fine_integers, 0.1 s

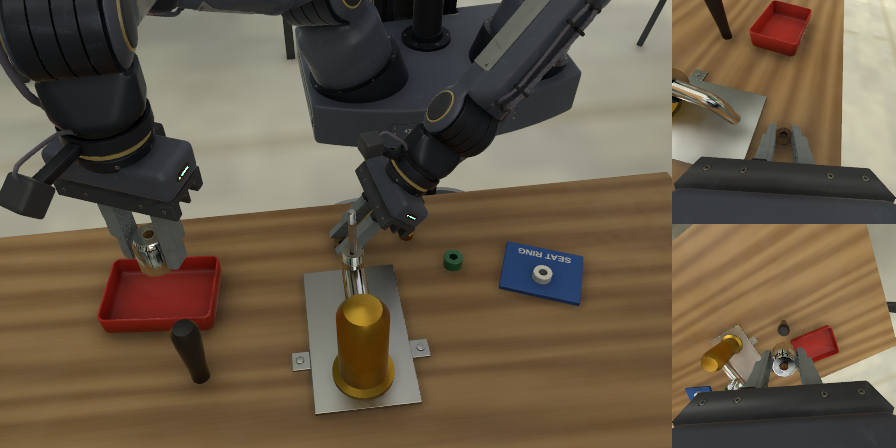R 570 -426 227, 0 0 -100, -46 -89 0, 35. L 407 -228 17, 8 -68 -73, -99 -11 0, 21. Camera 973 -305 658, -68 8 -73, 16 99 -4
56964,-42605,22750,30517,-7424,59,3502,40736,-22815,1671,18939,-16896,7500,2105

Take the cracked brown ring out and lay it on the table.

56974,-42608,22757,30518,-7426,54,2494,40770,-22804,1594,18954,-16902,7486,3805
